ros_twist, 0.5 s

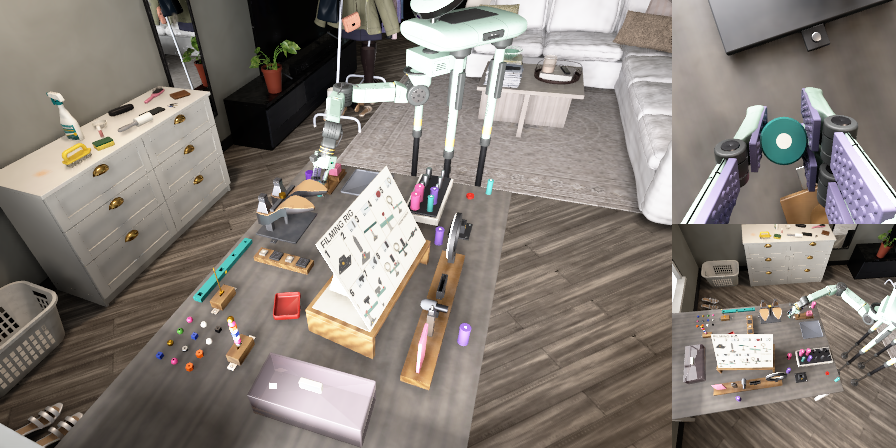R 874 241 77, 41 17 -89, 37 -93 0, 23. Base. Camera 1404 1653 1063, -31 -72 -62, -90 44 -6

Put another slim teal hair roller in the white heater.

twist: {linear: {x: -0.183, y: 0.106, z: 0.070}, angular: {x: 0.00, y: 0.01, z: 0.33}}
gripper: {position: 0.013}
cmd_vel: {linear: {x: 0.000, y: 0.000}, angular: {z: 0.000}}
